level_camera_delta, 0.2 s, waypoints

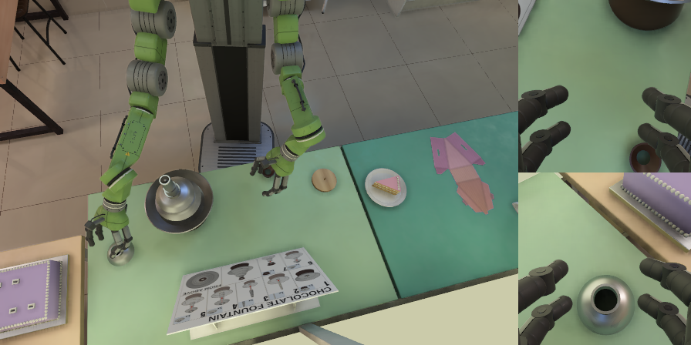R -450 929 153, -32 71 -63, -89 0 45, 62, tips 19 -39 146, 18 39 146, -18 39 146, -18 -39 147. L 37 888 357, -46 85 -25, -49 -1 87, 64, tips 19 40 147, 18 -40 146, -18 -40 147, -18 40 146. Base. Camera 1820, 2 92 40, 100 -3 0

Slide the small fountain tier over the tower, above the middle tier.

R500500500500500499499t500500500i500500500m500500500r500500500 L508502500500500498501t500500500i500500500m500500500r500500500 B500500500
